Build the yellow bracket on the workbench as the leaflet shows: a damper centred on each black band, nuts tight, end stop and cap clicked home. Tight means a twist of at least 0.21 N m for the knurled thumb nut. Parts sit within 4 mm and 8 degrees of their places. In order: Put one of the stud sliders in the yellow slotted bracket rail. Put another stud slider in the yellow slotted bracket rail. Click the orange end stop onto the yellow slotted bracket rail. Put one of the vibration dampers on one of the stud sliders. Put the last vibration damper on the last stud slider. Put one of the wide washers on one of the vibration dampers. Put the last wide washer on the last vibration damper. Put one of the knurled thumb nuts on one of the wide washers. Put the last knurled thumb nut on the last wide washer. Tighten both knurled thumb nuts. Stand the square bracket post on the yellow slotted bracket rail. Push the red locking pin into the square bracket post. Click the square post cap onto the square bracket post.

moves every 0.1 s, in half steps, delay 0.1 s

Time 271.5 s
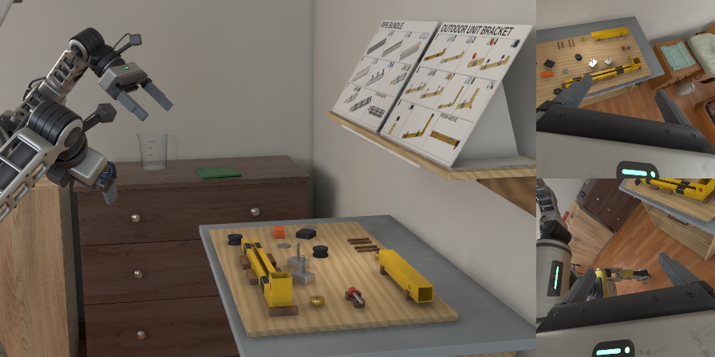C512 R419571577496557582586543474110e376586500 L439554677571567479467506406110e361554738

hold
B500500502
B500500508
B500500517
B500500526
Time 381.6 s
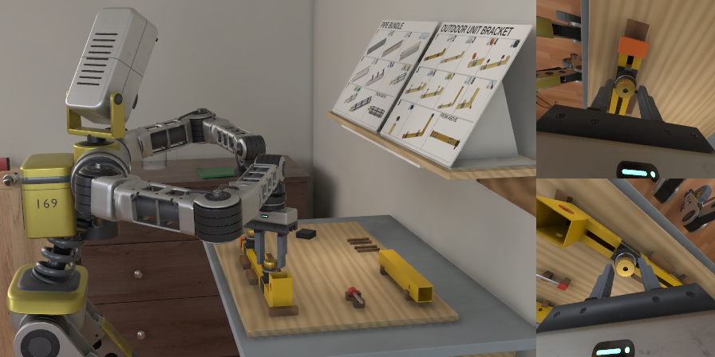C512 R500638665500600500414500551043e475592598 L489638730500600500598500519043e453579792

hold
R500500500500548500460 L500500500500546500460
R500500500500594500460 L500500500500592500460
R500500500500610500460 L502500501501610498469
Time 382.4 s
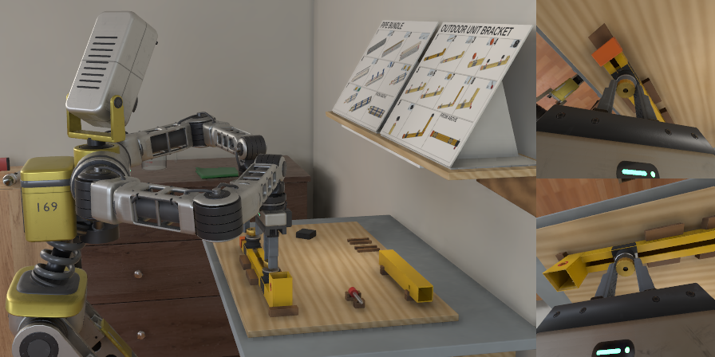C512 R500638665500600500491500600031e475591598 L489638730499600499574500433031e454581792

R500500500500610500500 L500500500498610499500
R500500500500610500500 L500500500498610499500
R500500500501610498500 L500500500498610499500e500500500
R500500500501612498500 L500500500498612499500
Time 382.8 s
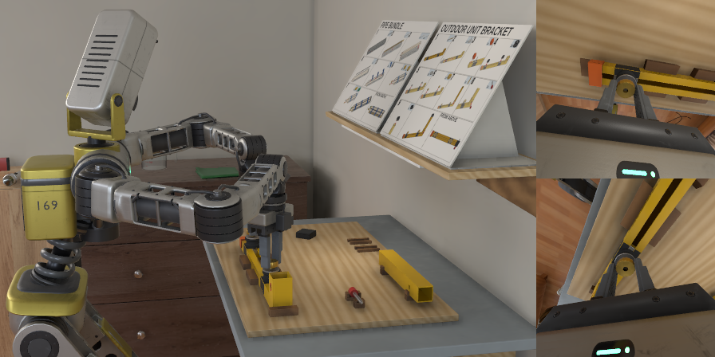C512 R500638665500600500567501574031e475592598 L489638730499600500500500400031e454582792

R500500500500612500500 L500500500498612499500
R500500500500610500500 L500500500498610499500
R500500500498610499500e502492501 L500500500500610500500
R500500500498610499500 L500500500500610500500e500500500
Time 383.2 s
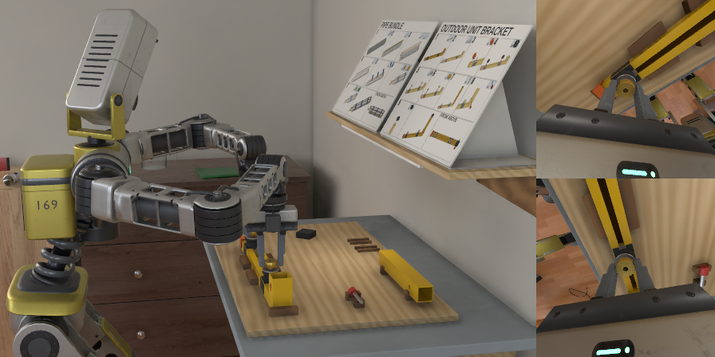C512 R500638665500600500600500501031e475593598 L489638730500600500426499432031e454583793

R500500500500612500500 L500500500500610500500
R500500500501612498500 L500500500498610499500
R500500500498610499500 L500500500500612500500
R500500500498610499500 L500500500500612500500
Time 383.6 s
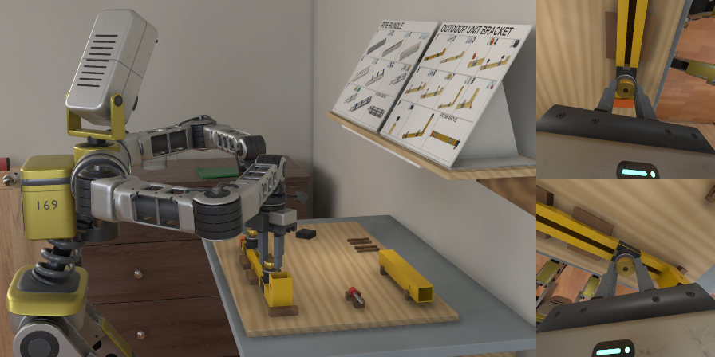C512 R500638665500600500568500427031e475591598 L489638730500600500400500508031e454584793

R500500500500610500500 L500500500500610500500
R500500500500610500500 L500500500499610502500
R500500500500612500500 L500500500499610502500
R500500500498612499500 L500500500500612500500e500498500
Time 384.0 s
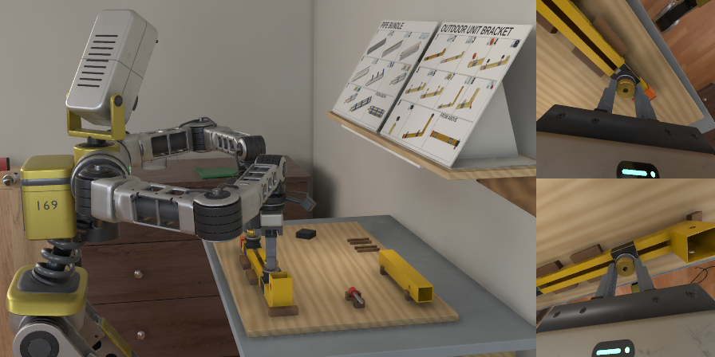C512 R500638665500600500493500400031e475592598 L489638730500600500439500579031e454586793

R500500500500610500500 L500500500498612499500
R500500500500610500500 L500500500500610500500
R500500500500610500500 L500500500500610500500
R500500500500610500500 L500500500500610500500
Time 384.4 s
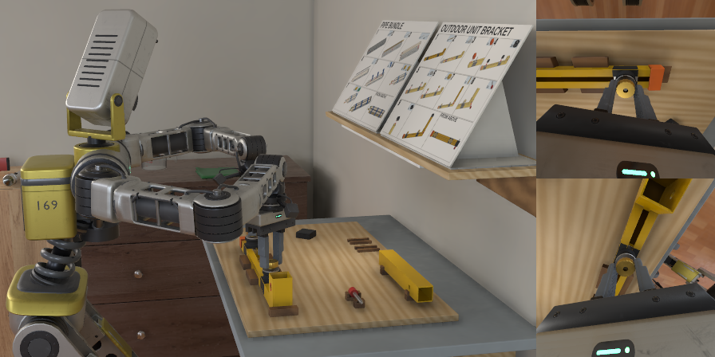C512 R500638665500600500422500438031e475592598 L489638730499600499517501599031e454586793

R500500500500596500512 L500500500500596500512
R500500500500520500500 L500500500500520500500
R500500500500438500500 L500500500500436500500e501494498
R500500500500398500500 L500500500500396500500
